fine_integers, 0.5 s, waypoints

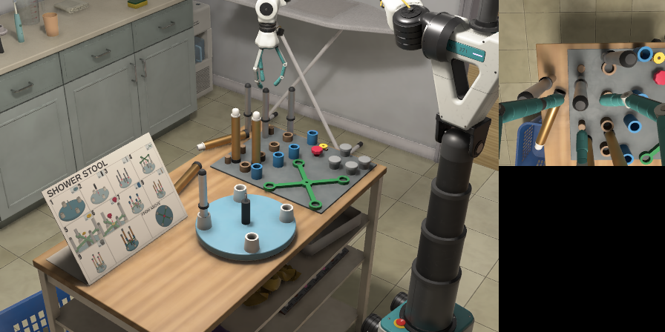R 59 -779 242, 0 0 -100, 35 94 0, 53, tips 0 -33 200, 28 17 199, -28 17 199. Base. Camera 1700 924 1383, -57 -62 -54, -74 67 0
5876,-77931,24154,5516,30890,45,5289,0,-3321,19972,2804,1671,19934,-2819,1655,19946,0,0,0

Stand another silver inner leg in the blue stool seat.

5975,-78117,18787,5377,30909,59,5322,0,-3316,19976,2838,1680,19940,-2798,1685,19954,7,8,3
